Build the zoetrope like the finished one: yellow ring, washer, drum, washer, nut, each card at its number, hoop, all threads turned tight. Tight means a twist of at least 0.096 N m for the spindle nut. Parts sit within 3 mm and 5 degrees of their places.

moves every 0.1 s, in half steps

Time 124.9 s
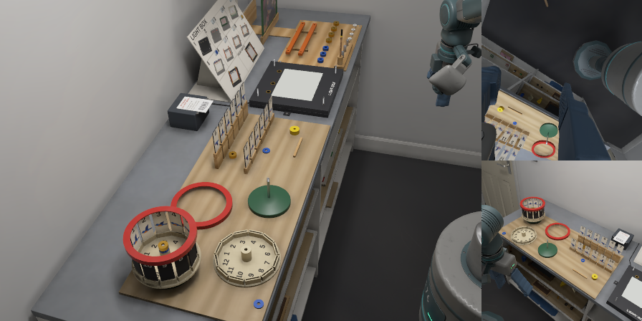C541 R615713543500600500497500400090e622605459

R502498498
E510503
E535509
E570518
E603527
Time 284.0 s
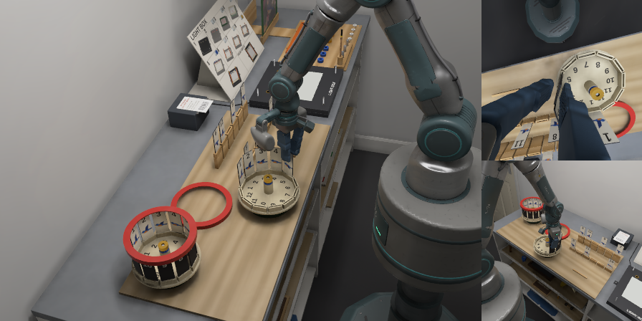C541 R513757549500600498423499436016e562615527

R497446500500494500500
R481452513500476500500
R461464527501454498500
R434478542501426499500
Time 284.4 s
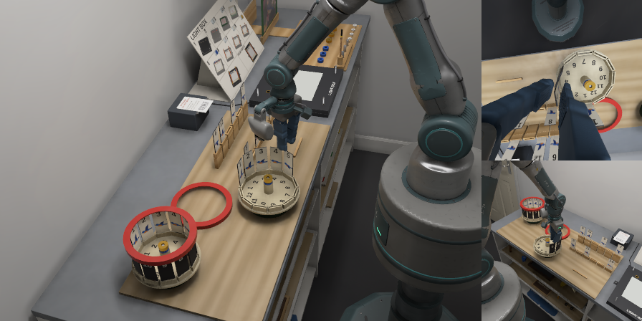C541 R509748551500600499435499424016e565613526

R416484553500404500500
R409486558500394500500
R406486560501390502500
R406484560502390502500
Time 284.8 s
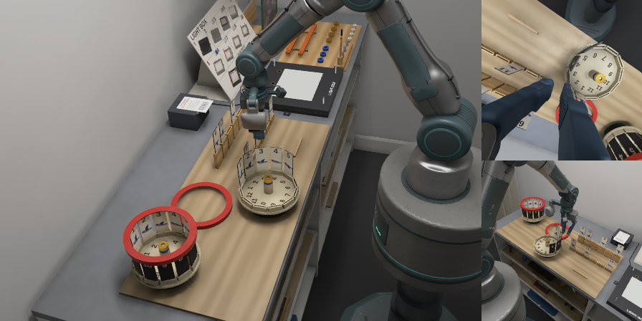C541 R491745563501600499499499400016e555620531

R407486561502390502500
R408486558502392502500
R409486557499396502500
R420486549501406503500
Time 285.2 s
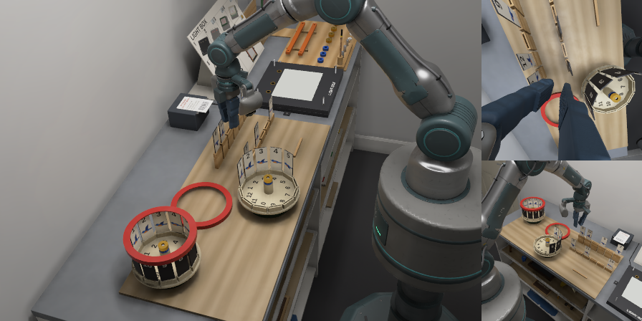C541 R471743575501600500567499426016e544631538

R434490540501420501500
R452500530501440502500
R466510520501460502500
R483516510501478502500
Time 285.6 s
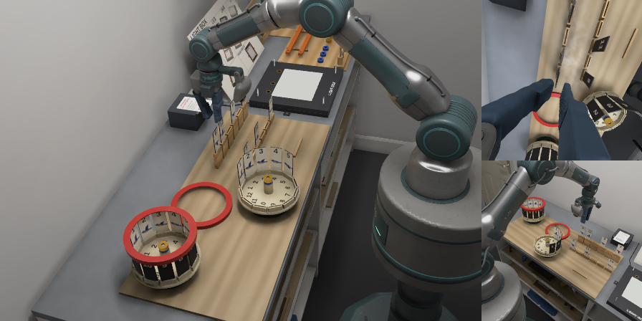C541 R460743582501600500593499463016e537640542

R494516502
R504512499
hold
hold
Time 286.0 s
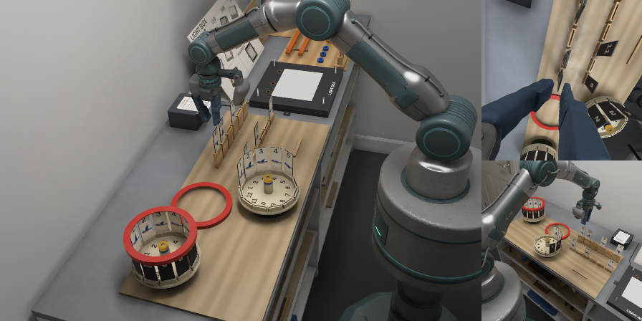C541 R459746582500600500594500466016e536641543

R501496497
hold
R501498497
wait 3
R503512497
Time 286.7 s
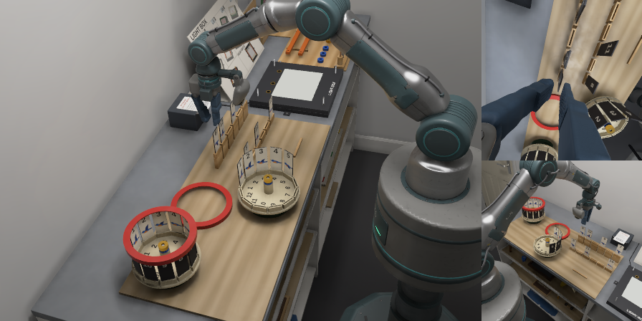C541 R459746582500600500594500466016e536641543

R503530497500498500500
R505552496
R503560497501498502500
R501552497
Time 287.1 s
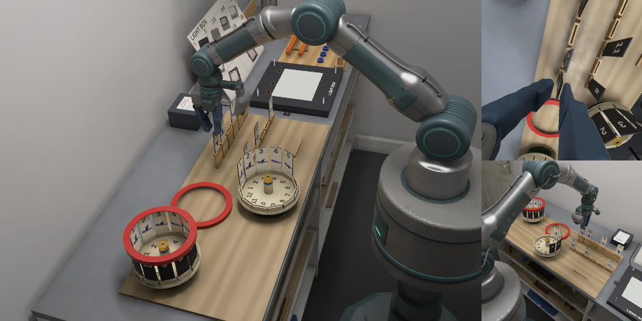C541 R459757582500600500595500467016e534645544

R499532498
R499512498
hold
R501496497
R501498497500500500484
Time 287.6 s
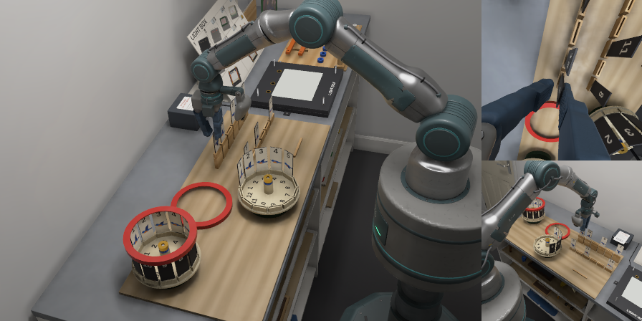C541 R459760582500600500595500467016e532647545

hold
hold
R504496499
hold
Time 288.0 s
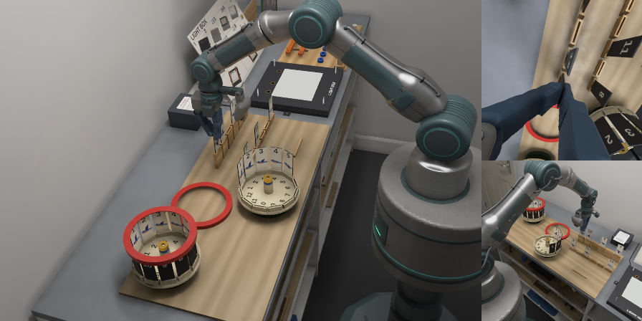C541 R459760582500600500595500467002e532647545

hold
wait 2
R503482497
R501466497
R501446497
